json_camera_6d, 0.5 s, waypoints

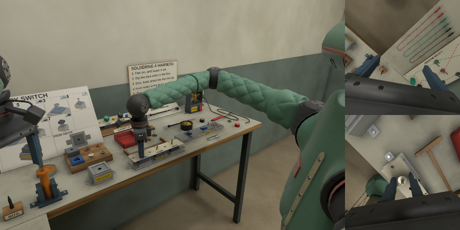R -131 157 924, 1 93 37, -22 -36 91, 32. L -327 121 448, 1 93 36, -31 35 -88, 110. Base. Camera 535, -1 -93 -37
{"right": {"position": [-0.131, 0.157, 0.924], "rotation": [-0.976, 0.090, -0.200, -0.219, -0.356, 0.908], "gripper": 0.032}, "left": {"position": [-0.327, 0.121, 0.448], "rotation": [0.949, 0.107, -0.296, -0.314, 0.348, -0.883], "gripper": 0.110}, "base": [0.000, 0.000, 0.000]}

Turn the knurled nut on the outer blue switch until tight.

{"right": {"position": [-0.131, 0.156, 0.924], "rotation": [-0.917, 0.150, -0.370, -0.399, -0.332, 0.855], "gripper": 0.000}, "left": {"position": [-0.327, 0.121, 0.447], "rotation": [0.949, 0.107, -0.296, -0.314, 0.348, -0.883], "gripper": 0.110}, "base": [0.000, 0.000, 0.000]}
